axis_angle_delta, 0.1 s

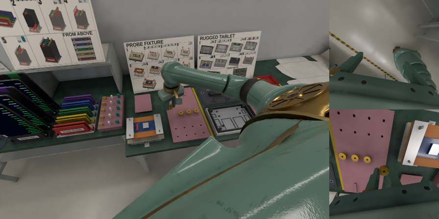R 418 -322 98, 0 0 -100, 13 99 0, 26. L 322 470 199, 0 0 -100, 0 -100 0, 110. Base. Head -38 53. Camera 112 -45 625, 47 -37 -80, -62 -79 0

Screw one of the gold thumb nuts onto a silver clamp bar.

right position: 0.4 2.5 0.9; rotation: 0.00 0.00 1.00 22.5; gripper: 0.0
left position: 0.0 0.0 0.0
base: 0.0 0.0 0.0
head: 0.1 0.0
